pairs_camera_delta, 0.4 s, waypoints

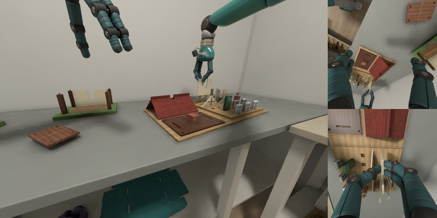R 200 -157 572, -2 94 34, -55 -30 78, 1, tips 0 -9 145, 12 9 146, -12 8 147. L -137 -131 234, 14 86 50, -82 -18 54, 126, tips 0 75 145, 12 -74 147, -12 -74 147. Base. Head -46 18. Camera 186, 0 -95 -31

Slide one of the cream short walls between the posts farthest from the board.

R: position x=-87 y=-29 z=-63 rotation rx=+0.0 ry=-21.3 rz=-7.6 grip=-1 thumb thumb_x=+0 thumb_y=+7 thumb_z=-3 index index_x=+0 index_y=-4 index_z=-2 middle middle_x=+0 middle_y=-5 middle_z=-2 | L: position x=+0 y=+0 z=+0 | base forward=+0 left=+0 turn_left=+0.0
